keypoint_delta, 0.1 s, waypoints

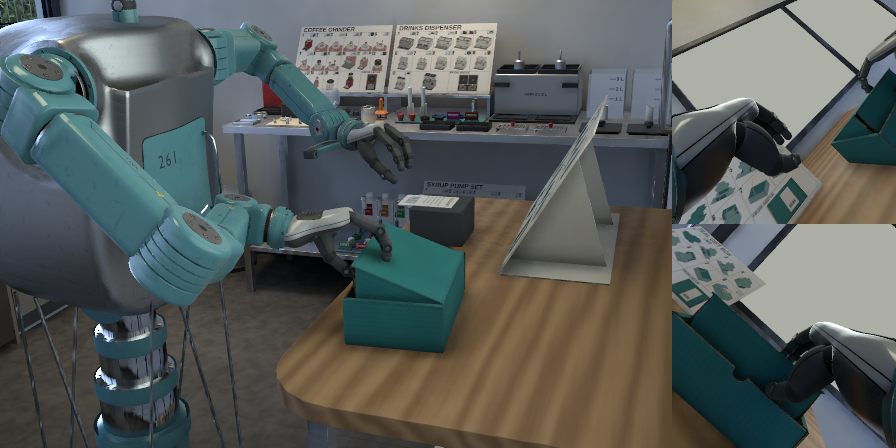R 33 434 1131, 65 76 -7, 75 -65 -9, 41, tips 15 20 124, 21 76 125, 5 76 125. L 99 361 1418, 48 68 -55, -40 73 55, 26, tips 16 -27 124, 21 -67 125, 4 -70 125. Base. Camera 539, -1 31 95, 100 5 0

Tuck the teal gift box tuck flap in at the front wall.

R514490493451518508473533512t500496500i500503500m500504501 L462533568541484513549469526t499503501i500498501m500500501 B500500500
